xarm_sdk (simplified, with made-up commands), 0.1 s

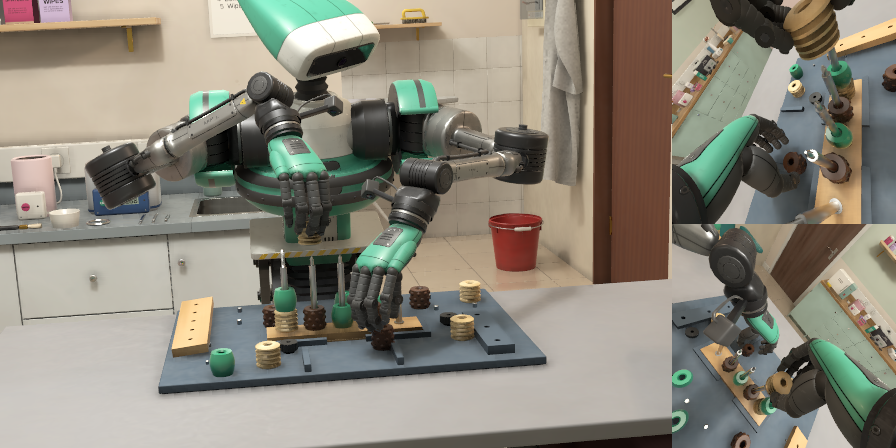R 560 -42 195, -1 -1 -100, 94 34 -1, 29, tips 15 23 125, 21 67 126, 4 67 126, -12 61 122, -27 63 109. L 633 48 65, -1 1 -100, -65 76 2, 46, tips 15 -17 124, 21 -77 125, 4 -77 126, -13 -78 122, -28 -80 109. Base. Camera 1998 -119 490, -98 8 -20, 9 99 -5
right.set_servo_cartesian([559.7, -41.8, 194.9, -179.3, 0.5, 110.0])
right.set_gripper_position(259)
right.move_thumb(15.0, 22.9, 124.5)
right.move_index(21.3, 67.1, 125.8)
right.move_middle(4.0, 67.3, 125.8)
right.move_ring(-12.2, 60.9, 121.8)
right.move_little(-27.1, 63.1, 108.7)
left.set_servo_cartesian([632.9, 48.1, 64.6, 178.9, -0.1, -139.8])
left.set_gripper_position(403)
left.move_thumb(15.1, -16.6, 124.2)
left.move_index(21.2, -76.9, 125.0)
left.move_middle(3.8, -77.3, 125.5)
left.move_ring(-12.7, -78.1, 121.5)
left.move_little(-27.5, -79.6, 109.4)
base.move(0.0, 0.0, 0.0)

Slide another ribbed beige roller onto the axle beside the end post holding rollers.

right.set_servo_cartesian([563.3, -42.0, 196.8, -179.6, 0.5, 109.9])
right.set_gripper_position(228)
right.move_thumb(16.0, 24.9, 124.5)
right.move_index(21.3, 66.1, 125.7)
right.move_middle(4.0, 65.1, 124.8)
right.move_ring(-12.2, 60.9, 121.9)
right.move_little(-27.1, 63.2, 108.7)
left.set_servo_cartesian([632.6, 47.9, 64.8, 178.9, -0.1, -139.8])
left.set_gripper_position(405)
left.move_thumb(15.2, -16.3, 124.2)
left.move_index(21.1, -77.3, 125.0)
left.move_middle(3.8, -76.6, 125.4)
left.move_little(-27.4, -79.5, 109.2)
